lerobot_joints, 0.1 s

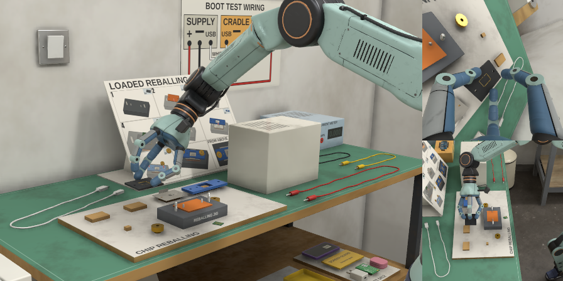R joints 19 55 62 52 68 -57, 654 -51 97, 23 66 -71, 93 6 36, 43, tips 0 -32 146, 22 13 145, -26 17 146. Torso joints 287. Camera -38 959 445, 45 -87 -22, -88 -47 2
{"j1.pos": 19.4, "j2.pos": 55.0, "j3.pos": 62.4, "j4.pos": 52.2, "j5.pos": 67.6, "j6.pos": -57.0, "grip.pos": 30, "thumb_x.pos": 0.0, "thumb_y.pos": -31.7, "thumb_z.pos": 146.2, "index_x.pos": 22.5, "index_y.pos": 12.8, "index_z.pos": 144.8, "middle_x.pos": -26.0, "middle_y.pos": 17.3, "middle_z.pos": 146.1, "t1.pos": 287.5}

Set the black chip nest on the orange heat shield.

{"j1.pos": 21.3, "j2.pos": 48.9, "j3.pos": 74.8, "j4.pos": 53.7, "j5.pos": 65.5, "j6.pos": -63.1, "grip.pos": 20, "thumb_x.pos": 0.0, "thumb_y.pos": -28.2, "thumb_z.pos": 145.3, "index_x.pos": 22.2, "index_y.pos": 12.6, "index_z.pos": 144.7, "middle_x.pos": -22.6, "middle_y.pos": 13.3, "middle_z.pos": 144.9, "t1.pos": 287.4}
